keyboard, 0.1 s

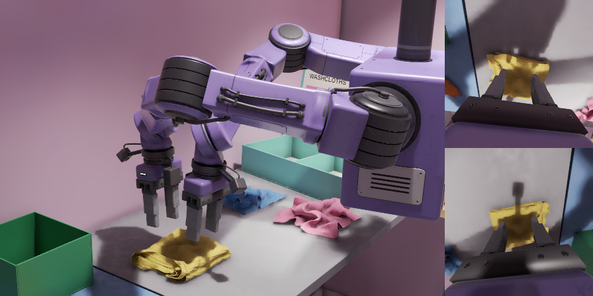R -30 537 1201, -8 100 5, -60 -1 -80, 51. L -118 537 1267, 7 100 -6, 60 1 80, 51. Base. Camera 625, 1 29 96, 100 -2 0

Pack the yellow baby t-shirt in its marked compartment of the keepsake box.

R> d6 w9 L> d6 f1 w9
